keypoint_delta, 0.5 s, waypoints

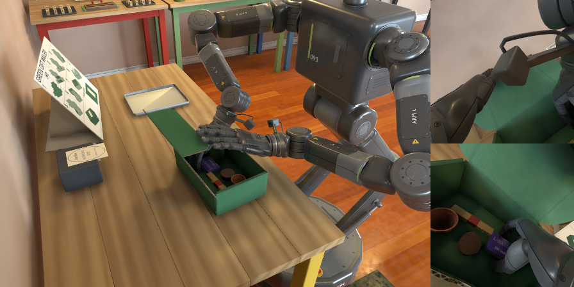R -25 665 804, 0 100 0, -86 0 -51, 62, tips 15 8 124, 24 85 126, 6 85 125, -10 40 66, -22 39 59. L -1 537 680, -81 56 -15, 54 83 16, 29, tips 56 -104 74, 27 -143 98, 4 -153 102, -18 -141 102, -40 -123 85. Base. Camera 1463, 0 59 81, 100 1 0

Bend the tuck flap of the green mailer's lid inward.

R501509501504500504497501499t502502500i500500499m500504502r500500500l500500500 L562443443519520526504519527t500500500i500500499m500500500r499502499l500500500 B500500500
